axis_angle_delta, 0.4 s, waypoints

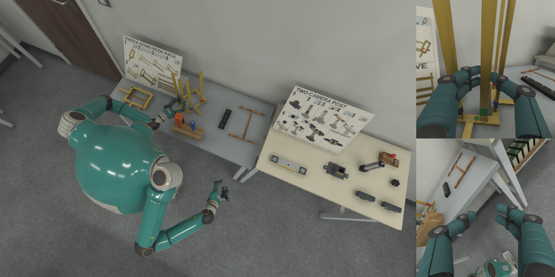R 120 -469 75, 81 -6 -58, -46 -69 -56, 34, tips 0 -26 145, 12 25 146, -12 25 146. L 492 -32 130, 93 -38 0, -38 -93 0, 11, tips 0 14 145, 12 -14 147, -12 -14 146. Base. Camera -49 -442 1295, 31 13 -94, 41 -91 1

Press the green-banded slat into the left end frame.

right position: 0.0 0.0 0.0; gripper: 3.4; thumb: 0.0 0.0 0.0; index: 0.0 0.0 0.0; middle: 0.0 -0.1 0.0
left position: -0.1 -0.1 -1.7; rotation: -0.15 0.89 -0.42 0.1; gripper: 0.0; thumb: 0.0 -3.2 -1.9; index: 0.0 2.6 -1.3; middle: 0.0 2.6 -1.3
base: 0.0 0.0 0.0
